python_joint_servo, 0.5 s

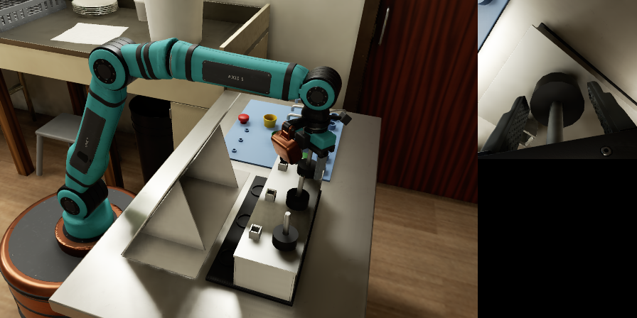R joints 3 19 72 0 89 126, 851 -37 134, 0 0 -100, 78 -62 0, 68. Base. Camera 914 -887 748, -23 78 -58, 95 31 3
arm.servo_j([0.046, 0.334, 1.253, -0.001, 1.550, 2.198])
arm.gripper.move(0.068)
base.move(0.000, 0.000, 0.000)

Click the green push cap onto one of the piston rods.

arm.servo_j([0.035, 0.345, 1.167, -0.004, 1.628, 2.163])
